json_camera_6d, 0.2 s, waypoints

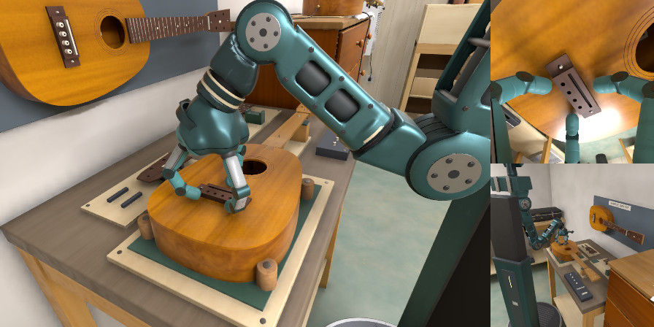R -41 52 439, 3 87 50, 100 -4 2, 56, tips 0 -36 139, 32 18 140, -32 19 140. Base. Camera 343, -2 -87 -50
{"arm": {"position": [-0.041, 0.052, 0.439], "rotation": [-0.038, -0.496, 0.868, 0.999, -0.042, 0.020], "gripper": 0.056, "thumb": [0.000, -0.036, 0.139], "index": [0.032, 0.018, 0.140], "middle": [-0.032, 0.019, 0.140]}, "base": [0.000, 0.000, 0.000]}

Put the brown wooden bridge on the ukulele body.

{"arm": {"position": [-0.033, 0.032, 0.441], "rotation": [-0.012, -0.496, 0.868, 1.000, -0.025, -0.001], "gripper": 0.055, "thumb": [0.000, -0.035, 0.139], "index": [0.031, 0.018, 0.140], "middle": [-0.031, 0.018, 0.140]}, "base": [0.000, 0.000, 0.000]}
